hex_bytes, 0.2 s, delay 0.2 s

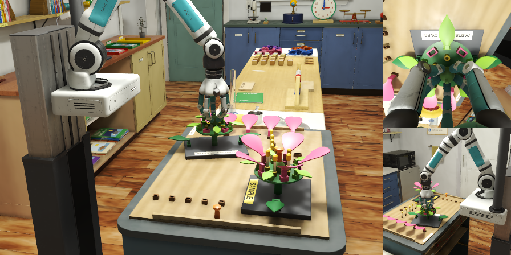R 68 501 1542, 0 100 0, -62 0 78, 27, tips 0 -21 146, 20 -7 146, 12 17 147, -13 18 147, -20 -7 147. Base. Camera 634, -1 33 94, 100 3 0

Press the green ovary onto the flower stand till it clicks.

8037FB84D80980C800EC08008008008008008008008008008008008008087EC808800800800
